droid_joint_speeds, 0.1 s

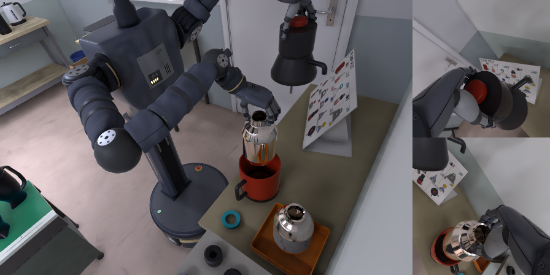R joints 89 23 -81 111 61 -77 58, 496 35 366, 0 0 -100, 86 52 0, 47, tips 16 16 124, 21 77 126, 4 79 126, -13 70 121, -28 73 109. L joints 148 47 -130 112 94 -103 118, 471 325 504, 0 0 -100, -33 -94 0, 96, tips 15 8 123, 21 -114 118, 4 -112 123, -13 -108 121, -29 -106 101. Torso joints 741. Camera 785 -454 860, -53 48 -70, 77 61 -17

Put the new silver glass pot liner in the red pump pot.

[-0.21, 0.00, -0.13, 0.00, -0.26, 0.13, 0.04, 0.67, 0.000, 0.000, 0.000, 0.000, 0.000, 0.000, 0.000, 0.000, 0.000, 0.000, 0.000, 0.000, 0.000, 0.000, 0.000, -0.01, 0.00, 0.00, -0.01, 0.00, 0.01, 0.00, 0.05, 0.000, 0.000, 0.000, 0.000, 0.000, 0.000, 0.000, 0.000, 0.000, 0.000, 0.000, 0.000, 0.000, 0.000, 0.000, 0.000]
